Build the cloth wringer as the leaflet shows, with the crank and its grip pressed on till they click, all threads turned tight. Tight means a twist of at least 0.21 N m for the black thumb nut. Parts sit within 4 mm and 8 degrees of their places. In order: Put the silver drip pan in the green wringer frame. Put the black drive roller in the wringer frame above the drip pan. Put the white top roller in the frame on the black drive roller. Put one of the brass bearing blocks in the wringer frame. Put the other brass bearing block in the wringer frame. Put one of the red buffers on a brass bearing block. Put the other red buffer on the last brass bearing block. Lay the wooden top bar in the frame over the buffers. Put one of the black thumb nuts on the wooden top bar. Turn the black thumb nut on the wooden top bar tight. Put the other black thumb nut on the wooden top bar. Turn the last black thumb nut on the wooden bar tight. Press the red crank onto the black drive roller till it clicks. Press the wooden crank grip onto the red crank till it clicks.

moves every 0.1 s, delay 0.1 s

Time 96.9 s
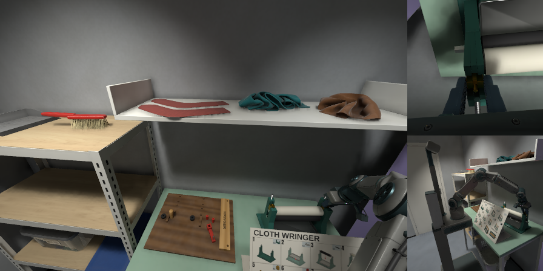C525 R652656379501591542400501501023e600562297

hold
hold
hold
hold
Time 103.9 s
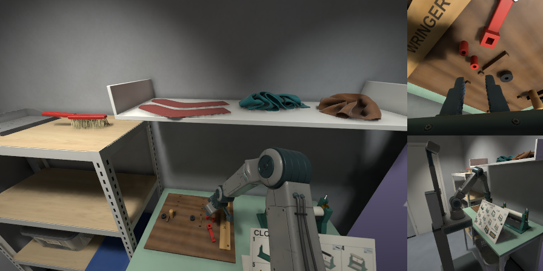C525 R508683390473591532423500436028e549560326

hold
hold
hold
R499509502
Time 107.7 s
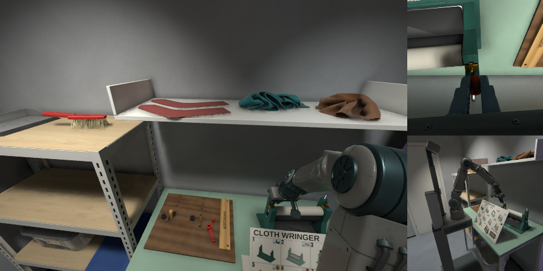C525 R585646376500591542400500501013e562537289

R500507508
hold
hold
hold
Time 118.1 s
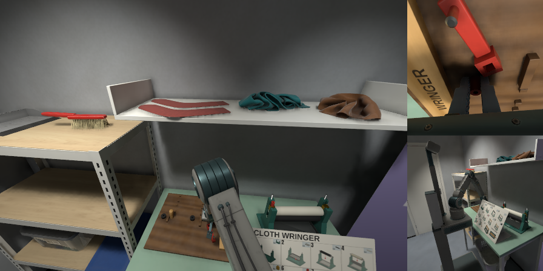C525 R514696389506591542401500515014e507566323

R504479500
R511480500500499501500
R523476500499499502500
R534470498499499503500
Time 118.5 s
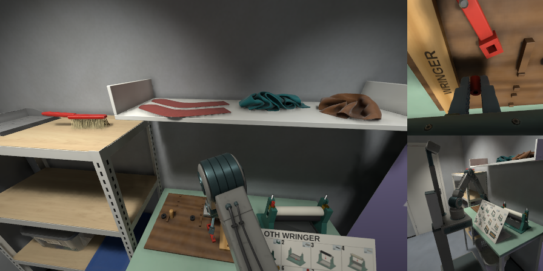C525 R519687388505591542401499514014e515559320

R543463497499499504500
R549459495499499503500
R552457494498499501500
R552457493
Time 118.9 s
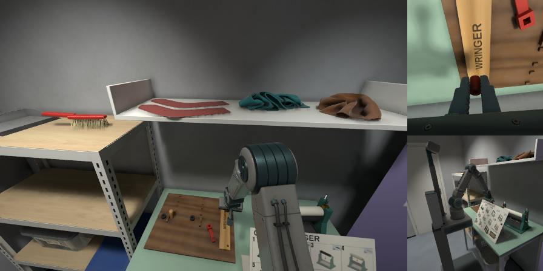C525 R538670386501591540401496512014e538547311

R552457491498501498500
R552459487498502496500
R552461483498502495500
R554464480498502495500
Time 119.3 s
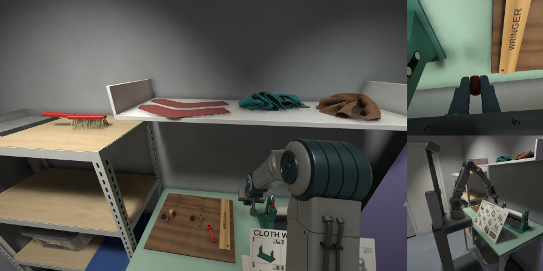C525 R560653381506592538401501514014e550538296

R558471480498502495500
R562479481498501494500
R565488486498500494500
R567493490499499495500
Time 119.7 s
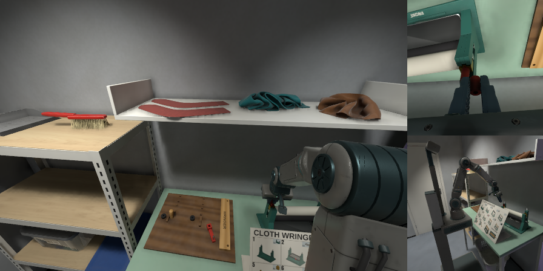C525 R586643373514592535402509515014e555535288

R567498494500497497500
R567499497501496499500
R566501500502496502500
R566502501502495504500
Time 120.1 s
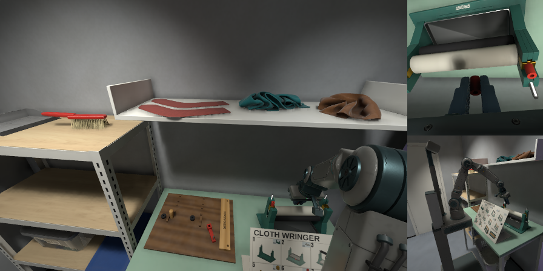C525 R615642371513592537401510510014e570539288

R566503502503494505500
R564504503504494505500
R558504504503496505500
R549504504502497504500
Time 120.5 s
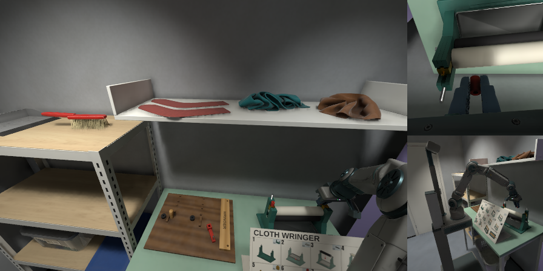C525 R641644372503591541400502503014e590550289

R534505505502498502500
R521506505
R509508508
R502510510500500500500
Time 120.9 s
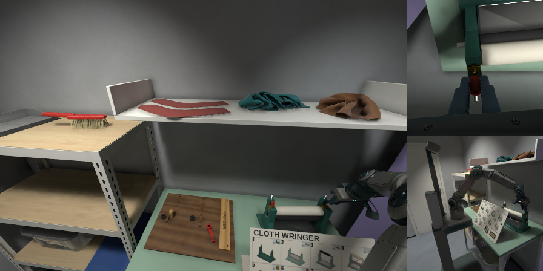C525 R652646375501591542400500501014e599557291

R500507508
hold
hold
hold
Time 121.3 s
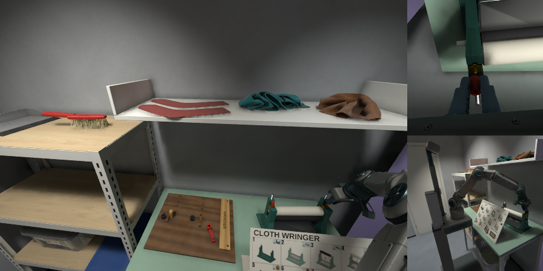C525 R652648377500591542400500501014e599559293

hold
R500502501
R500504502
R500505504
R500504504
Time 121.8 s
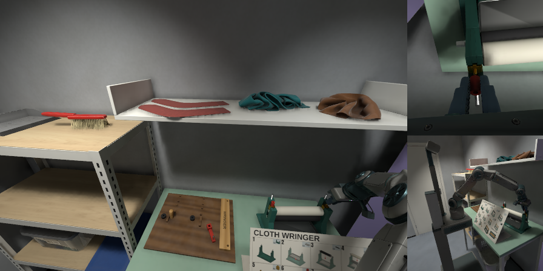C525 R652649378500591542400500501014e600560293

R499504503
R499505503500501499500
R499506502
R499506501
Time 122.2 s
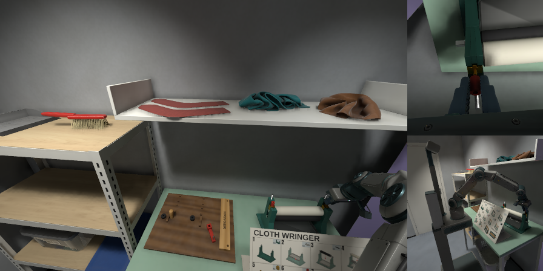C525 R652651379502591542400501501014e600560295

R500506500
R500506500
R500506500
R500505500
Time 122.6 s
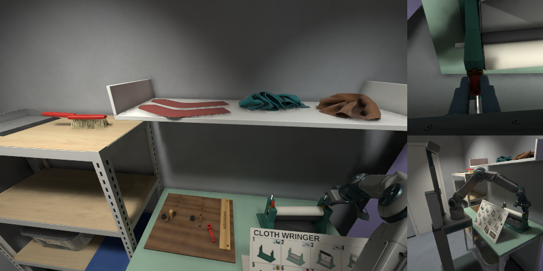C525 R652654379502591542400501502014e601561295

hold
hold
hold
hold
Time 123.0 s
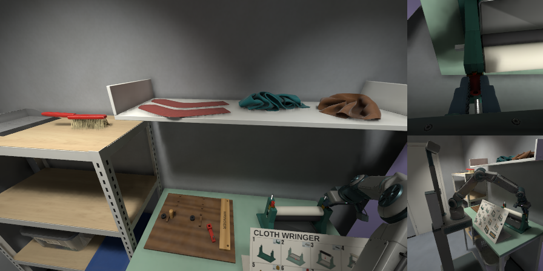C525 R652655379502591542400501502014e601562295

hold
hold
hold
hold
hold
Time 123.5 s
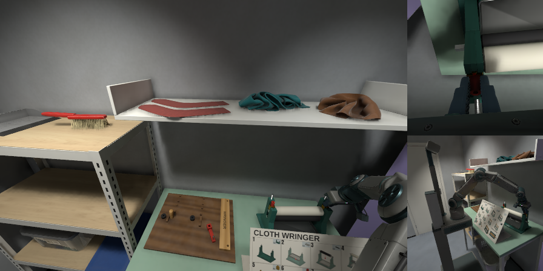C525 R652655379502591542400501502014e601562295

hold
hold
hold
hold
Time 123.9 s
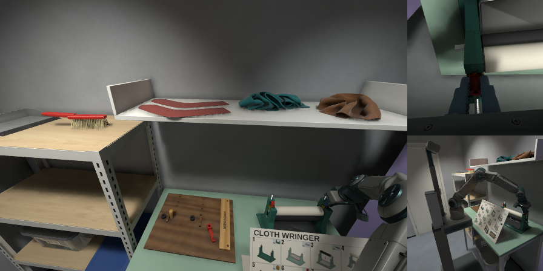C525 R652655379502591542400501502014e601562295

hold
hold
hold
hold
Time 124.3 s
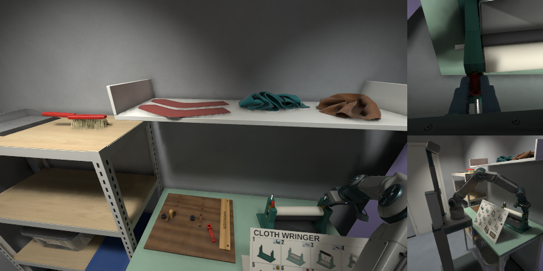C525 R652655379502591542400501502014e601562295

hold
hold
hold
hold
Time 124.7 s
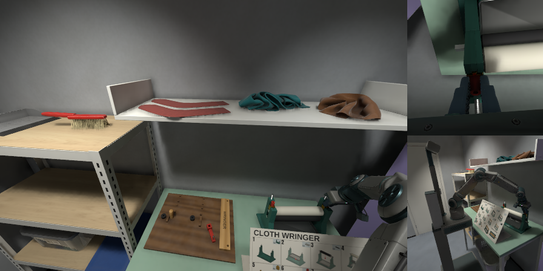C525 R652655379502591542400501502014e601562295

hold
hold
hold
hold
hold
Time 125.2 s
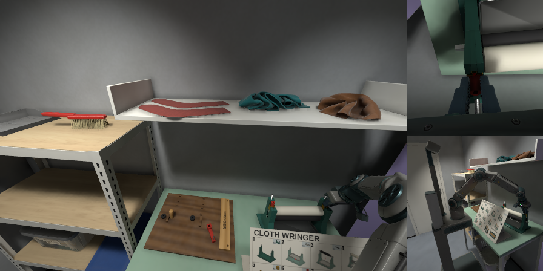C525 R652655379502591542400501502014e601562295

hold
hold
hold
hold
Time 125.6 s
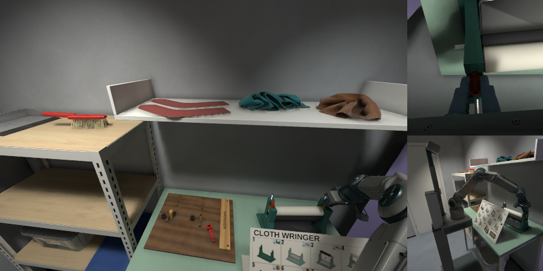C525 R652655379502591542400501502014e601562295

hold
hold
hold
hold
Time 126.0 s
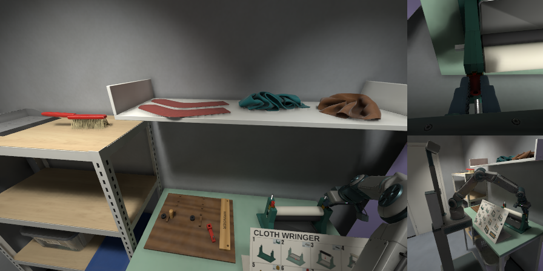C525 R652655379502591542400501502014e601562295

hold
hold
hold
hold
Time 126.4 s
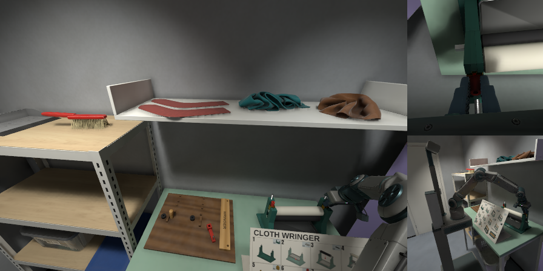C525 R652655379502591542400501502014e601562295

hold
hold
hold
hold
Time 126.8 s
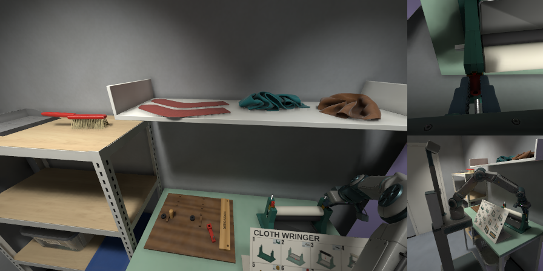C525 R652655379502591542400501502014e601562295

hold
hold
hold
hold
hold
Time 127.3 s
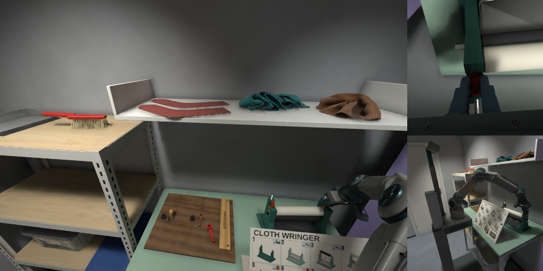C525 R652655379502591542400501502014e601562295

hold
hold
hold
hold
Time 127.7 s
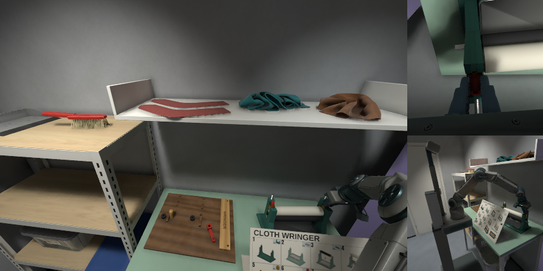C525 R652655379502591542400501502014e601562295

hold
hold
hold
hold
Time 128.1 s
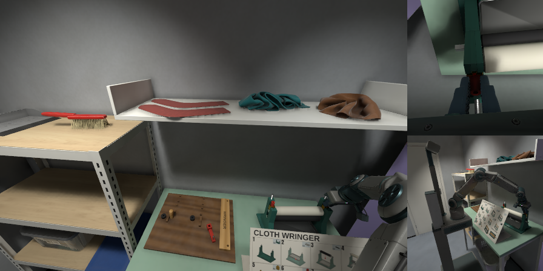C525 R652655379502591542400501502014e601562295

hold
hold
hold
hold
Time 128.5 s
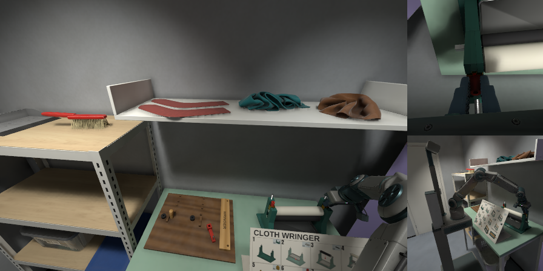C525 R652655379502591542400501502014e601562295

hold
hold
hold
hold
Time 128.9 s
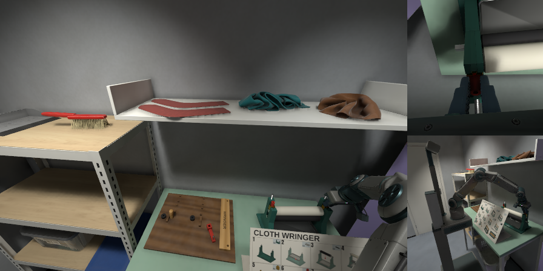C525 R652655379502591542400501502014e601562295

hold
hold
hold
hold
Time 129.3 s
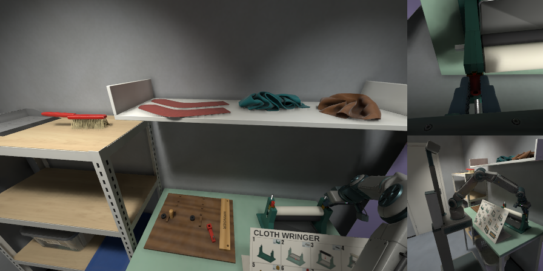C525 R652655379502591542400501502014e601562295

hold
hold
hold
hold
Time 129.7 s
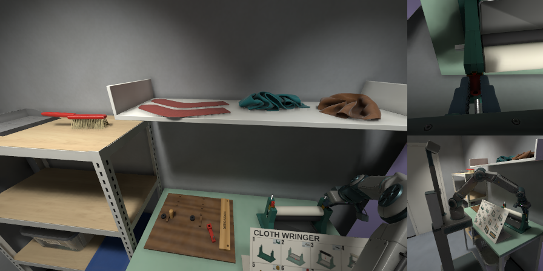C525 R652655379502591542400501502014e601562295

hold
hold
hold
hold
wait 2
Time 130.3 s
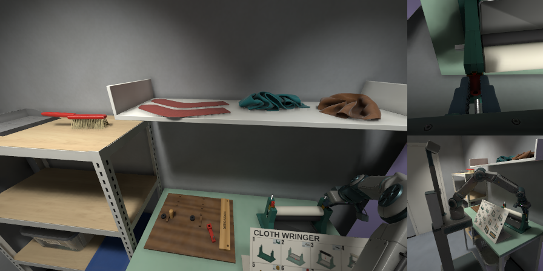C525 R652655379502591542400501502014e601562295

hold
hold
hold
hold
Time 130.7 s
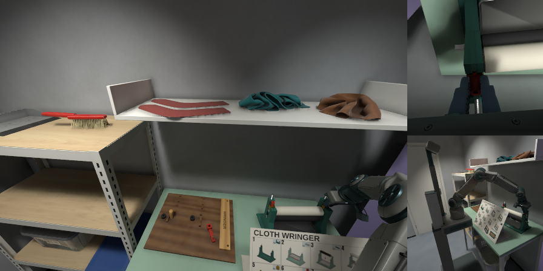C525 R652655379502591542400501502014e601562295

hold
hold
hold
hold
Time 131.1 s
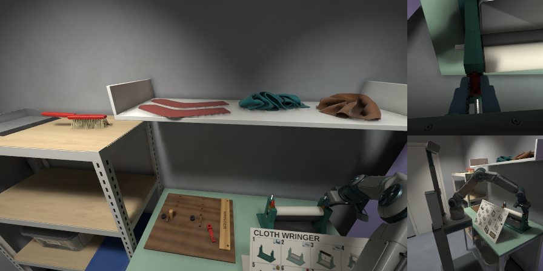C525 R652655379502591542400501502014e601562295

hold
hold
hold
hold
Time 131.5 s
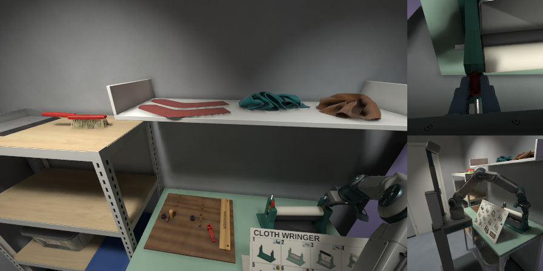C525 R652655379502591542400501502014e601562295

hold
hold
R500501500499500501512
hold
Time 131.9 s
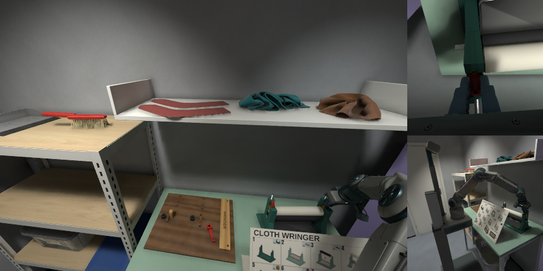C525 R652655379501591542400501502026e601562295

R500500500500500500500
hold
R500497499
R500490497
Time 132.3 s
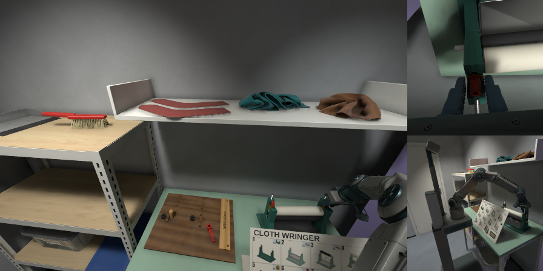C525 R652655379501591542400501502026e601562295

R498482494
R492478492500500499500
R483478492499501498503
R466482493498502496500
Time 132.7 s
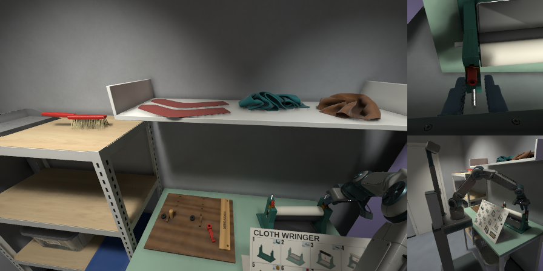C525 R648647376503591541400502502029e596555292

R450486494498502494505
R439490494497504493500
R436493495497505494509
R435496498497505495500
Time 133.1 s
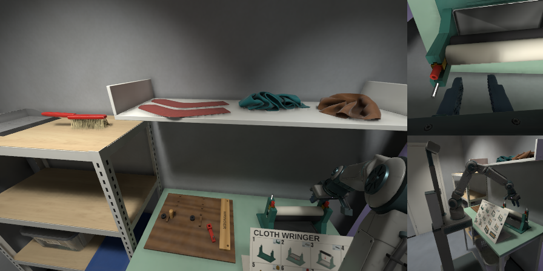C525 R625642373513591538401511507043e576542290

R434498499497505497510
R433499501499505500500
R433501503500504503508
R433504505501502505500
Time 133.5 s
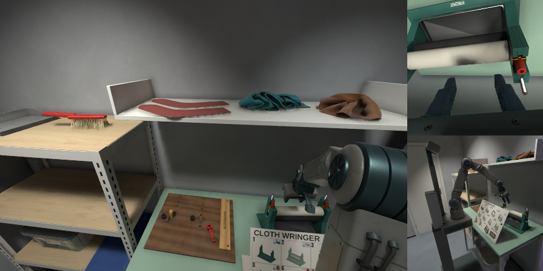C525 R596642374516592536402512514061e558536289

R432507508501501506506
R433511511501500507500
R434517513501500507500
R438525514501499506500
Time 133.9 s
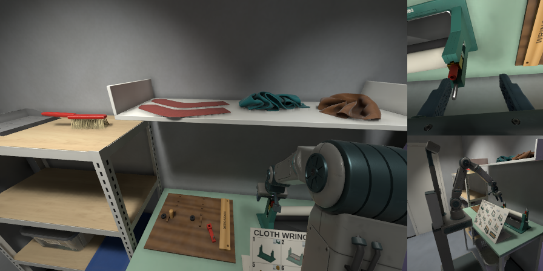C525 R568646378508592537401503515067e550536291

R441531515501499504500
R445537513500499502500
R449542510
R454544508
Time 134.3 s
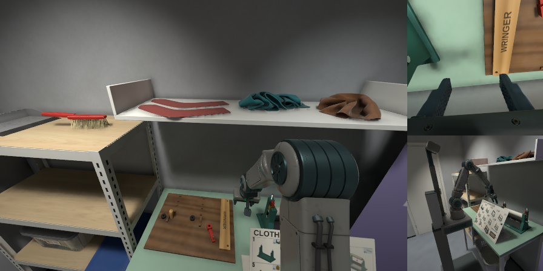C525 R544662384504592538401499514067e540542304

R460542506499500499500
R471535503
R481527502
R492520502
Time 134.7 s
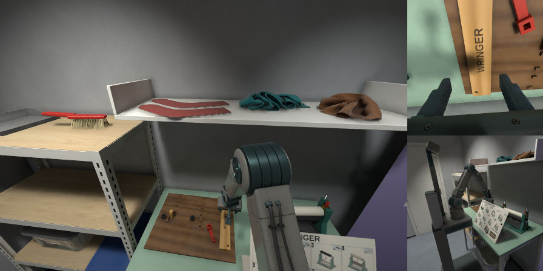C525 R531677386505593537401500514067e528551315

R498516502
R500509501
hold
hold
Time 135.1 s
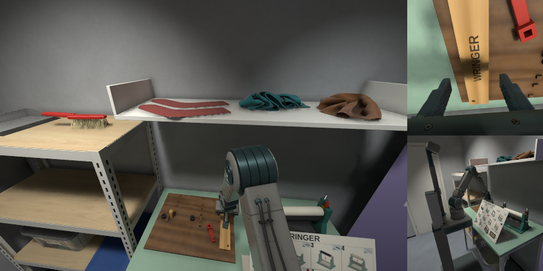C525 R530681386505593537401500514067e526553318

hold
R500501501
R500507502
R501514503
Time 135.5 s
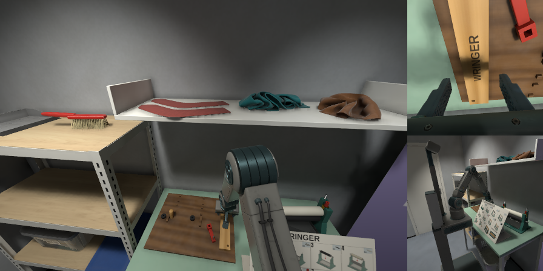C525 R530682387505593537401500514067e526554319

R501522504
R501526504
R500525504
R500522504501500500500
